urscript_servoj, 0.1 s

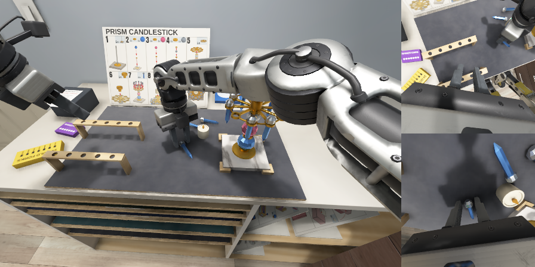R joints 96 -17 -119 44 -60 81 20, 480 87 30, -10 -7 -99, 58 -82 0, 30. L joints 79 80 -59 122 -85 84 11, 407 296 191, 36 -22 -91, -52 -85 0, 24. Torso joints 335. Base. Head 3 44. Camera 122 5 412, 72 4 -69, 6 -100 0
servoj([1.6794, -0.2976, -2.0779, 0.7655, -1.0490, 1.4067, 0.3426]) # right
rq_move(186) # right
servoj([1.3811, 1.4003, -1.0249, 2.1273, -1.4873, 1.4599, 0.1857]) # left
rq_move(200) # left
set_torso([0.335])
set_base([0.000, 0.000, 0.0000])
set_head([0.0576, 0.7662])

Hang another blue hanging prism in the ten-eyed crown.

servoj([1.6697, -0.2970, -2.0831, 0.7650, -1.0542, 1.3984, 0.3440]) # right
set_base([0.000, 0.000, 0.0001])
